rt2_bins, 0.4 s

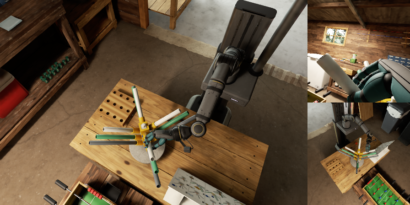R 719 -150 1104, 69 -33 -65, 3 -87 49, 15, tips 10 24 107, 19 50 105, 2 53 107. Base. Camera 920 11 1918, -42 -27 -87, -49 87 -3

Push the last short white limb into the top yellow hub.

0 121 121 121 128 128 128 253 128 128 128 128 128 128 128 128 128 128 128 128
